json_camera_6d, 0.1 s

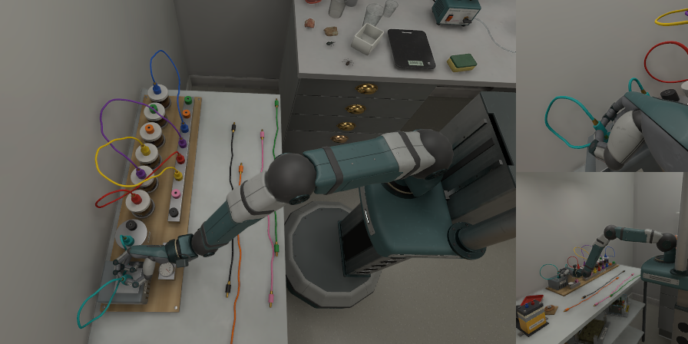R -353 284 815, -59 80 -14, -81 -58 8, 2, tips 19 34 106, 18 56 110, 6 45 63. Base. Camera 994, 6 -44 -90
{"arm": {"position": [-0.353, 0.284, 0.815], "rotation": [0.017, -0.161, -0.987, -0.809, -0.583, 0.081], "gripper": 0.002, "thumb": [0.019, 0.034, 0.106], "index": [0.018, 0.056, 0.110], "middle": [0.006, 0.045, 0.063]}, "base": [0.000, 0.000, 0.000]}

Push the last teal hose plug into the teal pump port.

{"arm": {"position": [-0.352, 0.283, 0.816], "rotation": [0.017, -0.162, -0.987, -0.809, -0.581, 0.082], "gripper": 0.000, "thumb": [0.019, 0.050, 0.097], "index": [0.022, 0.036, 0.096], "middle": [0.006, 0.044, 0.063]}, "base": [0.000, 0.000, 0.000]}
